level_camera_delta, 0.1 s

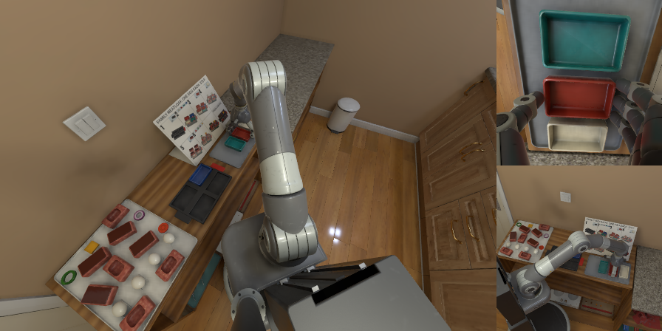R -39 752 730, 0 100 0, -90 0 43, 111, tips 0 -69 176, 30 65 178, 0 65 178, -30 65 178. Base. Camera 789, 0 84 55, 100 0 0

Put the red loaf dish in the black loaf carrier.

R500500500500500500496t500498500i500499500m500495500r500495500 B500500500
